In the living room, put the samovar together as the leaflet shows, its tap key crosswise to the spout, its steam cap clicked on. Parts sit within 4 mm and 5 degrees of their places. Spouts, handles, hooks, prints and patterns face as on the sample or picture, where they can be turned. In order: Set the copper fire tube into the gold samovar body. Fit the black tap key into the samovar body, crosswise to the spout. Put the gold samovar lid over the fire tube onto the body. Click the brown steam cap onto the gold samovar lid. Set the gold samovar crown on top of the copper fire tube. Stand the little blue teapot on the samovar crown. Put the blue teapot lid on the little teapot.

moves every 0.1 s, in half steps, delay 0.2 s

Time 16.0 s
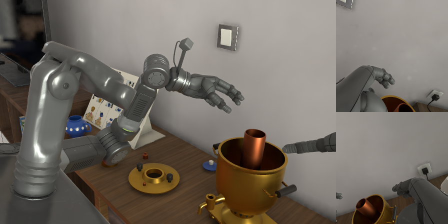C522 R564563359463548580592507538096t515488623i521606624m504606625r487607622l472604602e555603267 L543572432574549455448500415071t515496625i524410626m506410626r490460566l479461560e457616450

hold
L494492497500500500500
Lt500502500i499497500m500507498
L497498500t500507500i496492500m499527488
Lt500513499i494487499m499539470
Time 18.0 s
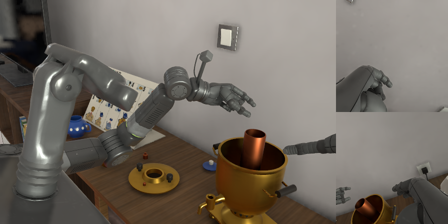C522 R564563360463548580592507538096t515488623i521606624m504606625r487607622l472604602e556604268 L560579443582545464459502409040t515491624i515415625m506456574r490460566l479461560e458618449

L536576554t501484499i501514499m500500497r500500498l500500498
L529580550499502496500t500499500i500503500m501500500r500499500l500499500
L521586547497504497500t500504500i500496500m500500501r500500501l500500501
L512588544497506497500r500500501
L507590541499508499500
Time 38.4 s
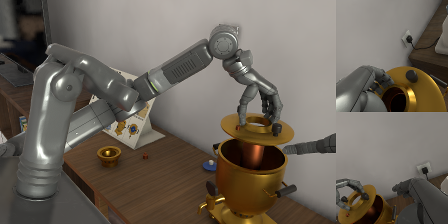C522 R564563360463548580592507538096t515488623i521606624m504606625r487607622l472604602e556604268 L558578420501599490401500485068t514494624i521412625m504411625r487417621l473416609e469573435

L494498503
hold
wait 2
L497502497
L499510496501498499500
L499516499
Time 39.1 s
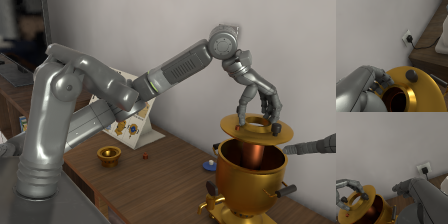C522 R564563360463548580592507538096t515488623i521606624m504606625r487607622l472604602e556604268 L558578421501599490401500485068t515494624i521412625m504411625r487417622l473416609e469573436

L497518500
L496522501
L496528499
L496532499
L497534500
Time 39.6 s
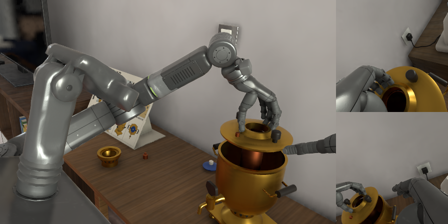C522 R564563360463548580592507538096t515488623i521606624m504606625r487607622l472604602e556604268 L558583421502600491401500484068t515494624i521412625m504411625r487417622l473416609e469577438

L496532501
L496528499
L496522499
L497518500
L497514500t503463493
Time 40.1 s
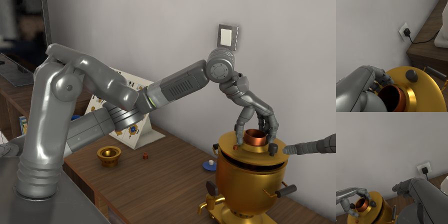C522 R564563360463548580592507538096t515488623i521606624m504606625r487607622l472604602e556604268 L558592420502600491401500484068t515494624i521412625m504411625r487417622l473416609e468583441

L497510500
hold
hold
hold
L497498500t500481499i499511500m500506500r501503500
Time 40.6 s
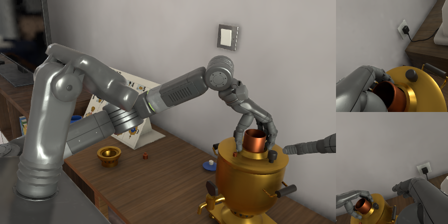C522 R564563360463548580592507538096t515488623i521606624m504606625r487607622l472604602e556604268 L558596420502600491401500484068t516494624i521412625m504411625r488418622l473416609e467586443

Lt499500500i500501500m500501500r500500501
L497496500t500501500i500499500m500499500r500499500l500499500
Lt500501500i500498500m500498500r500498500l500498500
Lt500501500i500498500m500498500r500497499l500497500
L494494500t500501500i500497500m500497500r500497500l501499500
L496482501t500509500i500492500m500492500r500488500l500489497
L496468504t499508500m500492500r500488500l499489496
L496454504t499505500i500497500m500496500
L496446504t499500500m500501500
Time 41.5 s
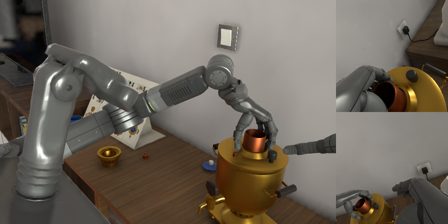C522 R564563360463548580592507538096t515488623i521606624m504606625r487607622l472604602e556604268 L558595421502600491401500484079t516500624i521406625m504405626r487411622l473410609e467585442

L497448506m500501500
L497456506
L494468506500498500500
L491480506499496499500
hold
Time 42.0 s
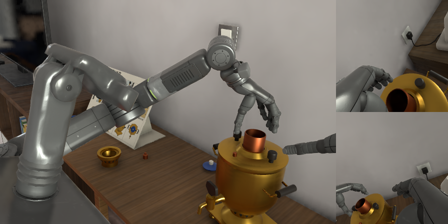C522 R564563360463548580592507538096t515488623i521606624m504606625r487607622l472604602e556604268 L558583422502600490401500484087t515504624i521403625m504402626r487402622l473405607e469578438

hold
L497498500
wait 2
Lt500501500i499499500m500506499r500501500
Lt500503500i497496500m500528492r500518498l500502501
Lt500506499i496493499m501548471r501547482l503533500
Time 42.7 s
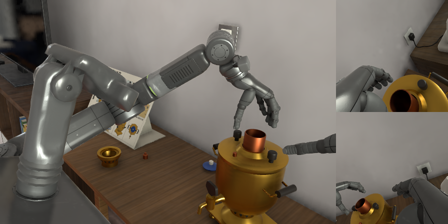C522 R564563360463548580592507538096t515488623i521606624m504606625r487607622l472604602e556604268 L557581422502599490402501483087t515504624i521403625m504402626r487402622l473405607e468576438

Lt500506498i496494498m502543455r502553457l507554480
Li497497499r503534452l505547456
Lt500503499l503519455
Lm501502493
Lm501500495l500499494
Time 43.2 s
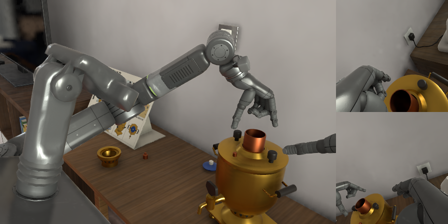C522 R564563360463548580592507538096t515488623i521606624m504606625r487607622l472604602e556604268 L557581422502599490402501483070t515511623i516397625m505455583r489460581l479460586e468576438

Lr500499496l500500497
hold
L490496507499498501500t500489502i500504501e494494503
L476490521497494500500t500483502i500510502
L459486541493486499500t500484501i500513501
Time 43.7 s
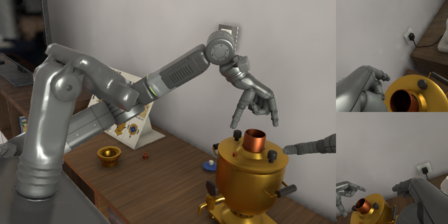C522 R564563360463548580592507538096t515488623i521606624m504606625r487607622l472604602e556604268 L557581422502599490402501483072t515513623i515395624m507456575r490460567l478461560e468576438

L444486557489480497500t500488500i500513500
L436492569487474496500t500489500i500511500
L431504573484470496500i500512500
L430520574483468494500t500493500i500511500e432536559
L431532576485468493500i500505500
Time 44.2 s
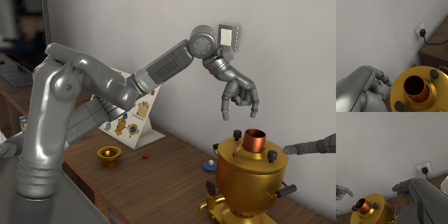C522 R564563360463548580592507538096t515488623i521606624m504606625r487607622l472604602e556604268 L547579434506598484405501469042t515491624i515413625m507456574r490460566l478461559e459578448

L433542574487470493500i500503500
L436550572487472493500t500498500
L436554569487474493500t500496499i500507499m500500499r500500499
L433558569489476491500t500499500i500501500m500501500r499500500
L433560569489476491500e409550525
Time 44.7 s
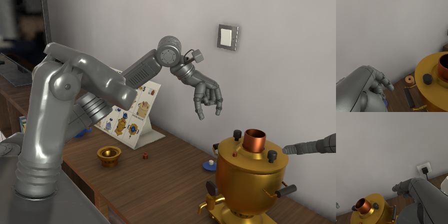C522 R564563360463548580592507538096t515488623i521606624m504606625r487607622l472604602e555604267 L530588453519595474418501443030t515484624i515423626m507456574r490460566l478461559e439591462

L436560566490478493500
L436560563493480493500
L434560564493482493500
L436560563493482493500
L436562563494482491500
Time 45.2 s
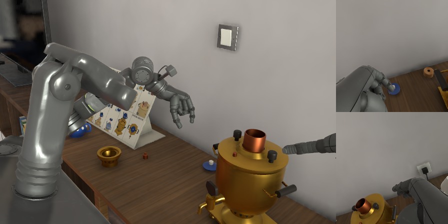C522 R564563360463548580592507538096t515488623i521606624m504606625r487607622l472604602e555604267 L514604470532590471432500427028t515483624i515424626m507457574r490460566l478461559e415605468

L434562562494482491500
L433560563494484491500
L433560563494484491500e417506481
L434562562494484491500
L434560559494484491500
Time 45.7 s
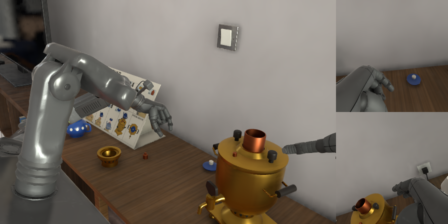C522 R564563360463548580592507538096t515488623i521606624m504606625r487607622l472604602e555604268 L498621487543586472444501417028t515483624i515424626m507457574r490460566l478461559e392612466

L436560557496484493500
L439556555496486493500
L447550549496488493500
L453544543497488494500
L461538535497488494500
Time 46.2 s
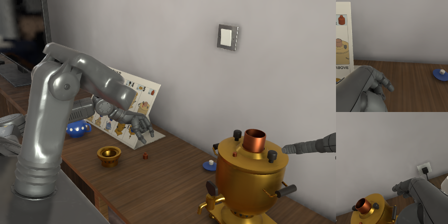C522 R564562360463548580592507538096t515488623i521606624m504606625r487607622l472604602e555604268 L481637503553581474456500410028t515483624i515424626m507457574r490460566l478461559e374611460

L470532527497488494500
L481524515499490496500
L489516508500492497500
hold
hold
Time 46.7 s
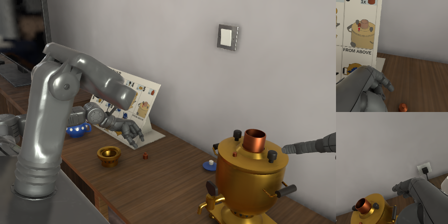C522 R564563360463548580592507538096t515488623i521606624m504606625r487607622l472604602e555604268 L472647512560577478466500406028t515483624i515424626m507457574r490460566l478461559e368610457

hold
hold
hold
L503498497
hold
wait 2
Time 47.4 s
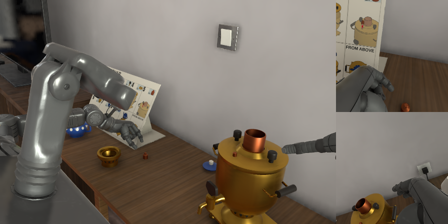C522 R564562360463548580592507538096t515488623i521606624m504606625r487607622l472604602e555604268 L472648513560577479467500406028t515483624i515424626m507457574r490460566l478461559e368610457

L510510493t500496500i500505500
L520524489499500499500t500495500
L524532488t500495500i500505500
L521528490t500496500i500505500
L520522492t500496500i500505500
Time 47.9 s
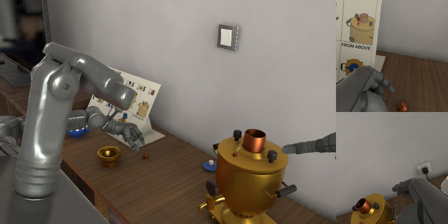C522 R564562360463548580592507538096t515488623i521606624m504606625r487607622l472604602e555604268 L475651511560577479467500406023t515480624i515428626m507457574r490460566l478461559e370612457

L516516493t500496500i500505500
L507508496t500495500i500505500
Lt500495500i500505500
Lt500495500i500506500
Lt500495500i500506500
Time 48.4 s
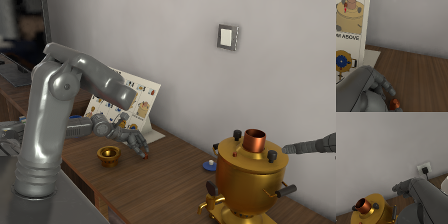C522 R564563360463548580592507538096t515488623i521606624m504606625r487607622l472604602e555604268 L479657510561576478467499406013t515474625i516435626m507457574r490460566l478461559e373616458

Lt500495500i501506500
Lt500495500i501506500
Lt500495500i501506500
hold
Lt500495498i501506497m500500499r500500499
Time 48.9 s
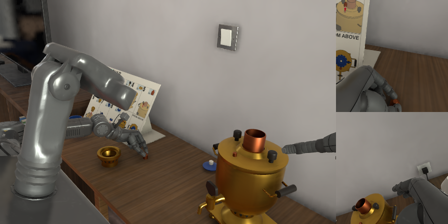C522 R564563360463548580592507538096t515488623i521606624m504606625r487607622l472604602e555604268 L479657510561576478467499406001t515466625i516444626m507457574r490460566l478461559e373616458

Lt501489496i502511495m500500497r500500497l501499498
Lt501487495i502512494l501499497
Lm500500497r500500497
Li502513495m500500497r500500497l501500498
Li502514495m500500497l501500498
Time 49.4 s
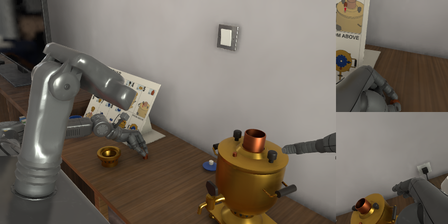C522 R564563360463548580592507538096t515488623i521606624m504606625r487607622l472604602e555604268 L479657510561576478467499406000t515464624i517446625m507457572r490460564l479461558e373616458

L500494497t501488496m500500497r500500497l500500498
L501476496m500500497l500500498
L504456493i502515494m500500497r500499497l500499498
L513440479t501487496m500500497r500499497l500499498
L523432461m500500497l500499498e507484507
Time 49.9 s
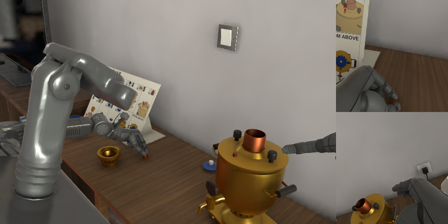C522 R564563360463548580592507538096t515488623i521606624m504606625r487607622l472604602e555604268 L479655510561576478467499406000t515464624i516445626m507457567r490460560l479460554e373616458

L533426448e511486509
L539422440500498500500t502487496m500499498r500499499l500499499
L542424437
L543426435
L542428434m500499500r500499499
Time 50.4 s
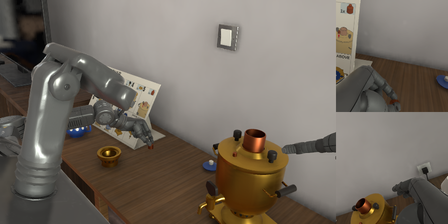C522 R564562360463548580592507538096t515488623i521606624m504606625r487607622l472604602e555604268 L486638499561577479468499405000t515464624i516446626m507456563r490459557l478459552e375613460

L543430433500500500500
L546432430
L546434430
L546436427500500500500
L547438426500498500500e583484516
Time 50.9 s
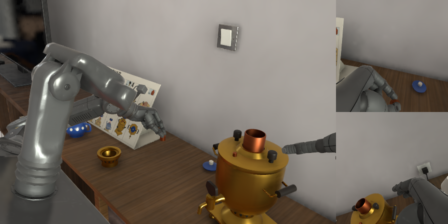C522 R564563360463548580592507538096t515488623i521606624m504606625r487607622l472604602e556604268 L498619482561577479469500405000t516464624i516446626m507455563r490458556l478458551e387614464

L547442426
L549444424
L552448421
L552450421
L550452420
